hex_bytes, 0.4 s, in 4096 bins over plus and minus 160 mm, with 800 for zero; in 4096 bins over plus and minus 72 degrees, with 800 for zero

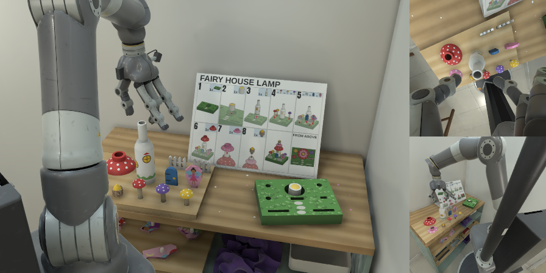R -183 576 1129, 3 100 -2, 79 -3 -61, 66, tips 0 -46 176, 30 118 163, 0 43 178, -30 118 163. Camera 828, 0 50 86, 100 0 0

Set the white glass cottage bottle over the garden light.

8077F99068008008009248008008008008157ED8008008008008107EC
